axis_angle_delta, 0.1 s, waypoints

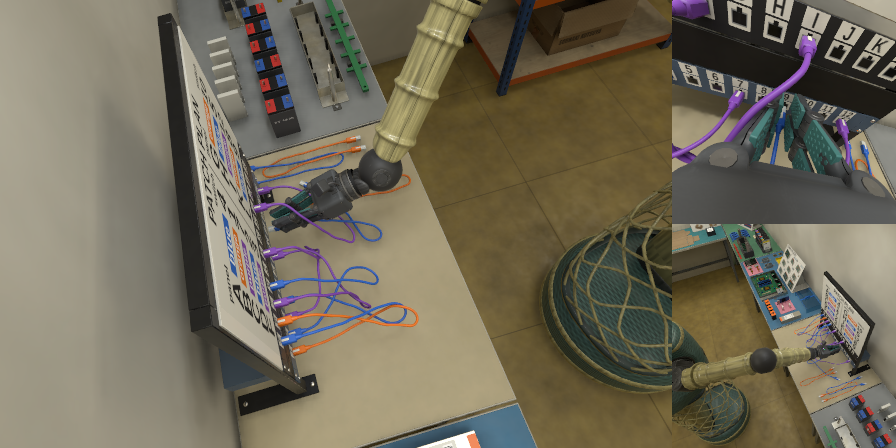R 976 -447 950, 92 -18 -34, -19 -98 0, 12. Base. Camera 981 39 1757, -11 -46 -88, -89 43 -12

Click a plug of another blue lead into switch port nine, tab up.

position: 0.4 -0.1 0.1; rotation: -0.84 0.21 0.50 0.3; gripper: 0.0
base: 0.0 0.0 0.0
